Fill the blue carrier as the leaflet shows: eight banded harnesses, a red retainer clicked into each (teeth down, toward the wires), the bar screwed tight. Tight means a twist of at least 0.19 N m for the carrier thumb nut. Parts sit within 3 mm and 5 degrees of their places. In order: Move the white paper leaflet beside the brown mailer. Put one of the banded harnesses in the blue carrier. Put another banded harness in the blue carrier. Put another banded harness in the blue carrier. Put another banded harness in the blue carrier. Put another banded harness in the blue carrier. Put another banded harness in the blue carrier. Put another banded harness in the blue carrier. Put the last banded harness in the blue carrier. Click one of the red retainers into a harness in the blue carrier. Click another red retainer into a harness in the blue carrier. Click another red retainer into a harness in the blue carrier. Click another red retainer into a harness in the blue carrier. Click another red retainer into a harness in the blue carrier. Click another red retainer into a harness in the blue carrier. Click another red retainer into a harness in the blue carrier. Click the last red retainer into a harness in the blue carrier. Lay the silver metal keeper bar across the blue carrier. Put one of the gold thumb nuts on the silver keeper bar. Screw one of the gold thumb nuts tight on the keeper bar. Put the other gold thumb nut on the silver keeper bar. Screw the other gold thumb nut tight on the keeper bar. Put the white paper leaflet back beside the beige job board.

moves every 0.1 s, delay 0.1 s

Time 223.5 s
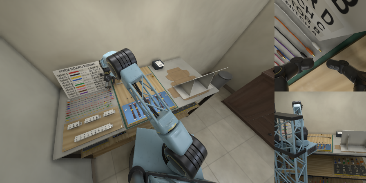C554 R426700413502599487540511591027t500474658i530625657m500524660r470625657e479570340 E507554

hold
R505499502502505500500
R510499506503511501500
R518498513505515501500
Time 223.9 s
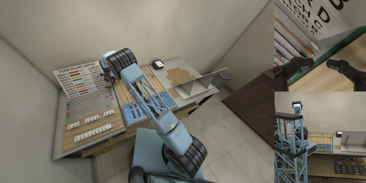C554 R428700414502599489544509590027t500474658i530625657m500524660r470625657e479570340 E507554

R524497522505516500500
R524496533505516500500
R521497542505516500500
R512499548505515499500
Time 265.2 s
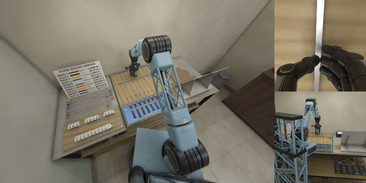C554 R490693449500600500463500593000t500487674i530512678m500510677r470510677e520561356 E507554

Rt500498502i500501500m500502501r500502501
hold
Rm500503501
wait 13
R501501500
R501505500
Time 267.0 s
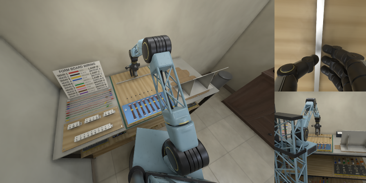C554 R490693449500600500463500593005t500485676i530513678m500513678r470513678e520561356 E507554

R500508500
R500509500
R500506500
hold
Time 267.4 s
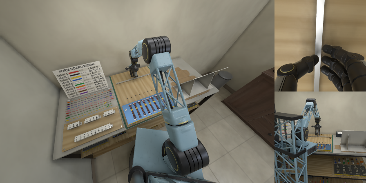C554 R490696449500600500463500593005t500485676i530513678m500513678r470513678e520563357 E507554

hold
hold
R500503499
R501506499e496502500
R501508499
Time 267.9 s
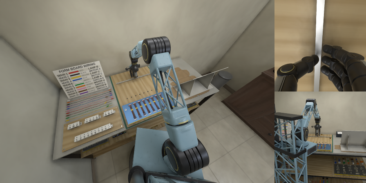C554 R490697449500600500463500593005t500485676i530513678m500513678r470513678e520563357 E507554

R501507500
R501505499
hold
hold
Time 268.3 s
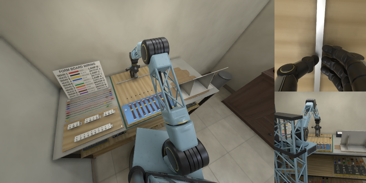C554 R490699449500600500463500593005t500485676i530513678m500513678r470513678e519564358 E507554

hold
Rt500503500i500497500m500496500r500497500
R500501500t500504500i500496500m500495500r500495500
Rt500504500i500496500m500495500r500495500
Rt500505500i500496500m500496500r500496500
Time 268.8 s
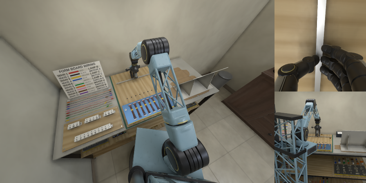C554 R490699449500600500463500593000t500487676i530510678m500510678r470510678e519564358 E507554

Rt500504498i500498499m500497498r500498499
Rt500513494i500494497m500491496r500493497
Rt500521489i500490495m500487494r500489495
Rt500523488i500489495m500486494r500488494
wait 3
R500500501
R500499501
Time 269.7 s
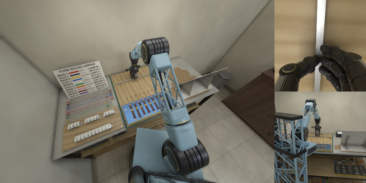C554 R490699449500600500463500593000t500489675i530508677m500508678r470507678e518564358 E507554

R501495500
R501491499
R501483499
R501477497
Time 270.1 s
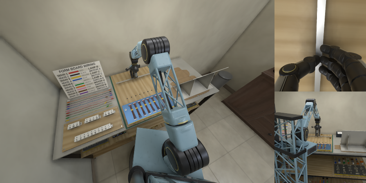C554 R491697449500600500463500593000t500489675i530508677m500508678r470507678e519563357 E507554

R505471485
R511472470
R517481456
R520492449
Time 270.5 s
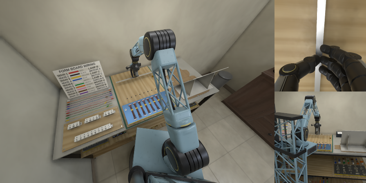C554 R493687441500600501463499593000t500489675i530508677m500508678r470508678e521554351 E507554

R520499446
R520499445
R520499445498501500500
R521499445
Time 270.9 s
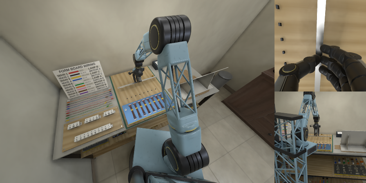C554 R501686420500600501463499593000t500489675i530508677m500508678r470508678e525539339 E507554

R521499446499500500500
R520499445
R520499445499500500500
R520499446
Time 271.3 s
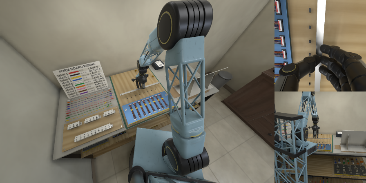C554 R509686397499600501463499593000t500489675i530508677m500508678r470508678e530528328 E507554

R521499446
R520499446499500500500
R519500450
R517501456
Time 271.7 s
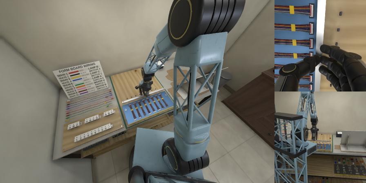C554 R517686376499600500463499593000t500489675i530508677m500508678r470508678e534520317 E507554

R512504469499500500500
R507506481
R503504493
R502501497
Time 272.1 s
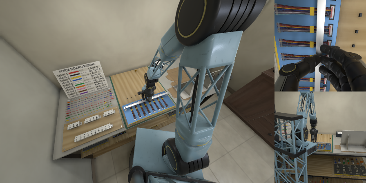C554 R521688364499600500463500593000t500489675i530508677m500508678r470508678e537516311 E507554

hold
hold
hold
R499500500
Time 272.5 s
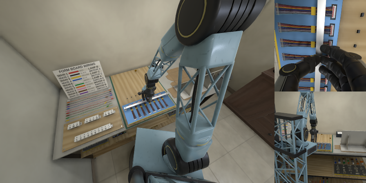C554 R522688364499600499463500593000t500489675i530508677m500508678r470508678e537516312 E507554

R498500500
R498501500
R499502500
R500503500
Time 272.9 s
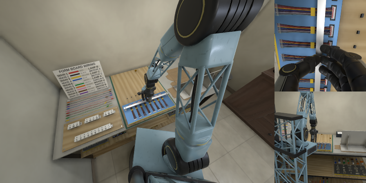C554 R521689364499600499463500593000t500489675i530508677m500508678r470508678e537517312 E507554

R500503500
R500502500
hold
R500501499
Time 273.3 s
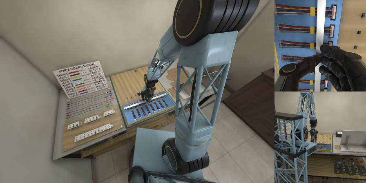C554 R521690364499600499463500593000t500489675i530508677m500508678r470508678e536517313 E507554

R500502499
R500503500
R500503500
R500503500
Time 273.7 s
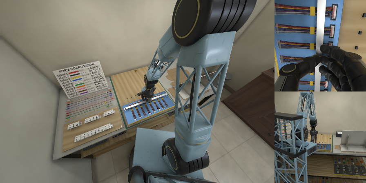C554 R521691364499600499463500593000t500489675i530508677m500508678r470508678e536518314 E507554

R500504500
R500505500
R500505500
R500504500
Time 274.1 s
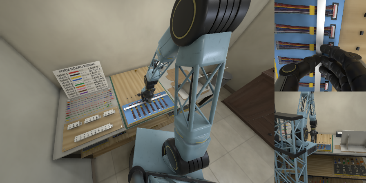C554 R521693364499600499463500593000t500489675i530508677m500508678r470508678e536519316 E507554

R500503500501500499500
R500502500
R500501499
hold
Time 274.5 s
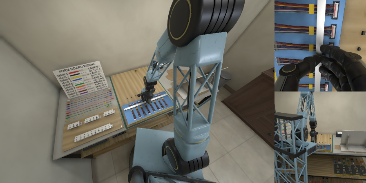C554 R521695364500600500463500593000t500489675i530508677m500508678r470508678e534520317 E507554

R500500500
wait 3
R500500500t500520490i500491496m500489495r500490495
Rt500509495i500499498m500498498r500498498
Rt500495499i500507500m500507500r500508500
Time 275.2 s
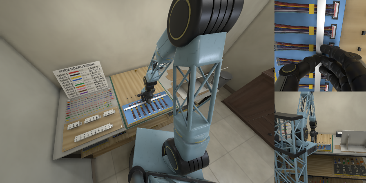C554 R521695364500600500463500593000t500489675i530508677m500508678r470508678e534520317 E507554

Rt500490500i500510501m500510500r500511500
Rt500490501i500510501
hold
Ri500502500
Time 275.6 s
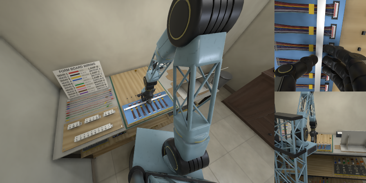C554 R521695364500600500463500593013t500481675i530517678m500517678r470518678e534520317 E507554

Rm500501500
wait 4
R500499500
R500498500
R500495500
R500491500
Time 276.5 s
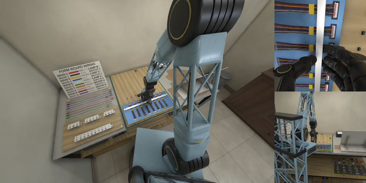C554 R521694364500600500463500593016t500479676i530519678m500518678r470519678e534520317 E507554

R500489499
R500491500
R500494500
hold
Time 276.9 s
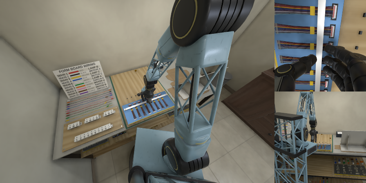C554 R521691364500600500463500593016t500479676i530519678m500518678r470519678e535518314 E507554

hold
hold
hold
Rt500497502i500505502m500504502r500505502
Rt500479507i500524506m500521506r500524506
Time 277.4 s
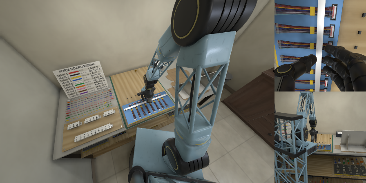C554 R521690364500600500463500593016t500479676i530519678m500518678r470519678e535517313 E507554

Rt500459507i500571500m500543505r500571500
Rt500442501i500582488m500560499r500582488
Rt500449495i500565480m500549495r500565480
Ri500533484m500530494r500533484
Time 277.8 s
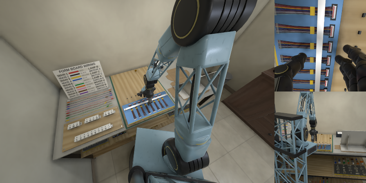C554 R521690364500600500463500593094t500443684i530582681m500560684r470582681e535518313 E507554

Rt500482494i500516490r500516490
Rt500489496i500513490r500514489
Rt500495498i500510492m500502499
R502500504500497500500t500501499i500507494m500498499
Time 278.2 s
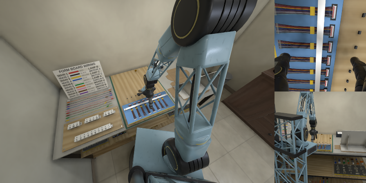C554 R521690364500600500463500593152t500410677i530618663m500589679r470618662e535517313 E507554

R503500510500492500500t500507500m500494500
R506500521500488500500t500509500m500491500
R509500533500485500500t500510500m500490500
R512500545500484500500t500509499m500490499
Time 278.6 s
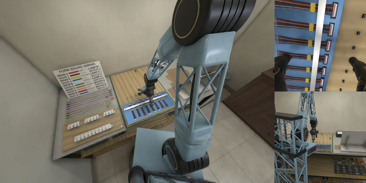C554 R522690368500600500454500589146t500414677i530624657m500583679r470625657e537519315 E507554

R514501552500483500500t500508499m500490499
R515501556500482500500t500507500m500490500
R516500556500482500500t500506500m500490500
R516500556501481500500t500507499m500489500e515519527
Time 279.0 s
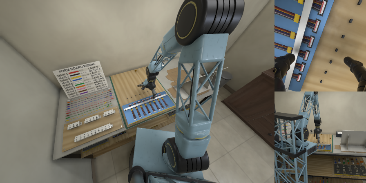C554 R527691387500600499434501576122t500425676i530624657m500570678r470625657e543524326 E507554

R516500556501481500500t500507499m500489500
R514500556501481500500t500508499m500489500
R515501557501481500500t500508500m500489500
R515501556501480500500t500509500m500489500
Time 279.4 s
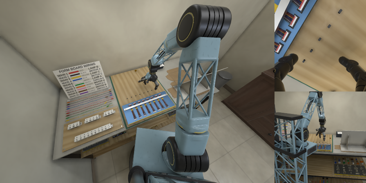C554 R534691410500600499417501555100t500433676i530625657m500556678r470625657e550533337 E507554

R515500556501480500500t500509500m500489500
R515500556501481500500t500510500m500488500
R516500556501482500500t500509500m500488500
R515501554501483501500t500509500m500488500
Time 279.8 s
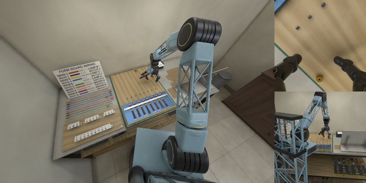C554 R540691433500600499405501530077t500443676i530625657m500543678r470625657e558545348 E507554

R514502550502484500500t500510500m500489500
R510503539502485500500t500511500m500495500
R506506526501486500500t500512500m500495500
R503506513501489500500t500512500
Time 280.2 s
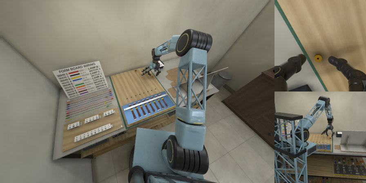C554 R545692452500600499400500507053t500454676i530625657m500530678r470625657e563558358 E507554

R502504505t500512500
Rt500502500m500497500
Rt500508498i500496504m500485496r500496504
Rt500502500i500501500m500501500r500500501
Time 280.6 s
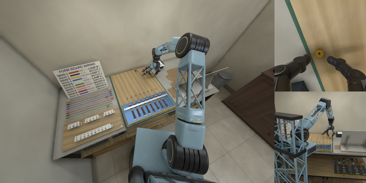C554 R546693456500600500400500497038t500466676i530625657m500527678r470625657e565562360 E507554

Rt500504500m500504501
Rt500503501i500501499r500501499
Ri500501499r500501499
hold
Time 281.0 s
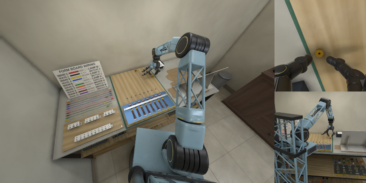C554 R546693456500600500400500497033t500469676i530624658m500526678r470624658e565561360 E507554

Rr500502498
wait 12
R500501500
R500504500
R500507500
R500508500
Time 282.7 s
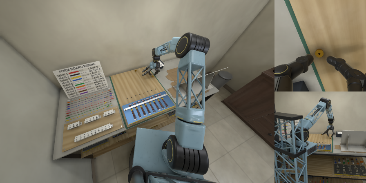C554 R546694456500600500400500498032t500471676i530623658m500526678r470623659e565562360 E507554

R500506500
hold
hold
hold
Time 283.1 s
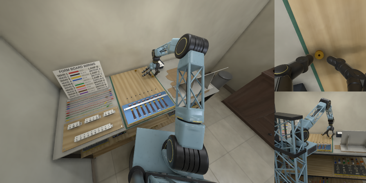C554 R546696456500600500400500498032t500471676i530623658m500526678r470623659e565563361 E507554

R501504499
R503508498
R503511498
R501510499
R500507499
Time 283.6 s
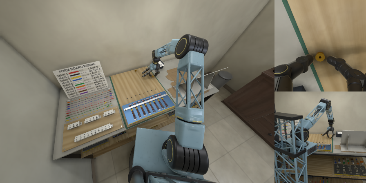C554 R547699455500600500400500498032t500471676i530623658m500526678r470623659e565564361 E507554

hold
hold
hold
hold
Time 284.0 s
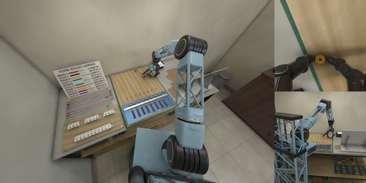C554 R547701455500600500400500498032t500471676i530623658m500526678r470623659e565565362 E507554

Rt500504500m500497500r500502498
Rt500505500m500495500
Rt500505500m500495500
Rt500505500m500495500
R500500500t500505500m500495500
Rt500502499i500501499m500497499
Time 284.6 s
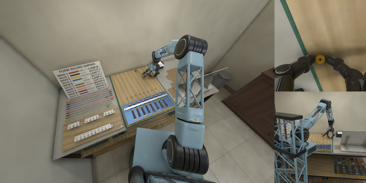C554 R547701455500600500400500498023t500476676i530623658m500522678r470622660e565565362 E507554

Rt500505498i500499501m500492497r500501499
Rt500508497i500495504m500486495r500496503
Rt500509496i500491507m500485494r500493506
Rt500510497i500492506r500492506
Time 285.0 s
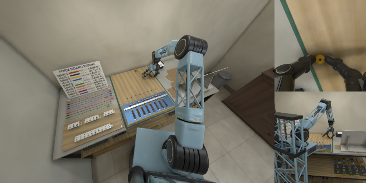C554 R547701455500600500400500498020t500477676i530621660m500520678r470619662e565565362 E507554

Ri500492506r500494504
Rt500510497i500492505m500486495
R500498500i500492505r500494504
R500497500i500492505r500493504
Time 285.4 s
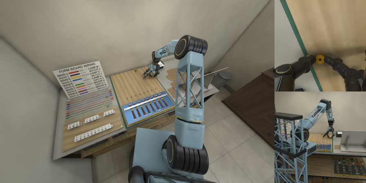C554 R547701455500600500400500498019t500478676i530610668m500520678r470610669e565565362 E507554

R500493500i500492505
R500489500
R501483497500495500500r500496502
R503477491500486500500
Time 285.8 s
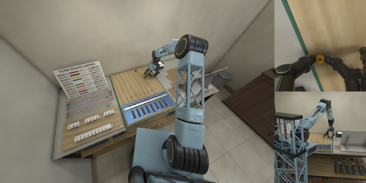C554 R547698455500600500400500498019t500478676i530601674m500520678r470603673e565563361 E507554

R508477478500478500500r500496502
R513484461500474500500
R517494448500472500500r500497501
R518498444500470500500
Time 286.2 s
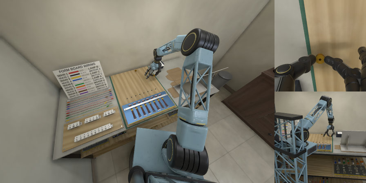C554 R550691447500600501404501472019t500478676i530600675m500520678r470599675e570554354 E507554

R518498443499469500500r500497501
R518498443499468500500
R519499443499467500500
R519499443499467500500
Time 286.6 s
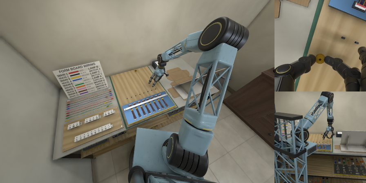C554 R557690424500600501425501434019t500478676i530600675m500520678r470596676e580542341 E507554

R519499443499467500500
R518499444499468500500
R518499446499470500500
R516500450499471500500
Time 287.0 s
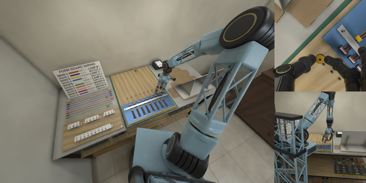C554 R564689401500600501462501407019t500478676i530600675m500520678r470595676e590533328 E507554

R513501459499473500500
R509503473499475500500
R505504485499481500500
hold
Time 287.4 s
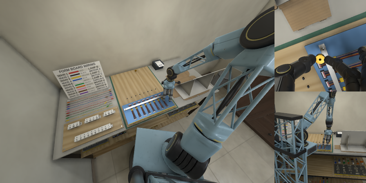C554 R569690385500600501500501400019t500478676i530600675m500520678r470595676e596529318 E507554

hold
hold
hold
R501500500
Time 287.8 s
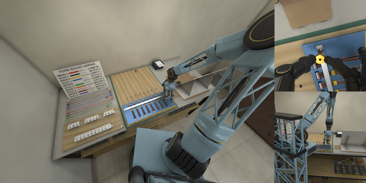C554 R570690383500600501509501400019t500478676i530600675m500520678r470595676e598530317 E507554

R503500500
R505501500
R506501500
R506501501
